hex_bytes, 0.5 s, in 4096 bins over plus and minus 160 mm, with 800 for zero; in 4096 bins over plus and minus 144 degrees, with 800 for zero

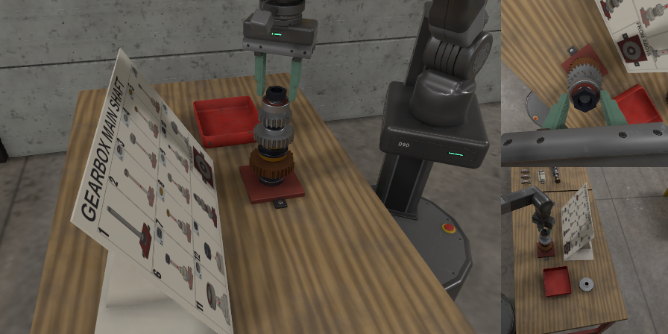R 52 325 637, 0 100 0, -96 0 29, 46. Base. Camera 537, 1 61 79, 100 -2 0

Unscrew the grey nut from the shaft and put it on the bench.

8027FD801800803804FFB800800800
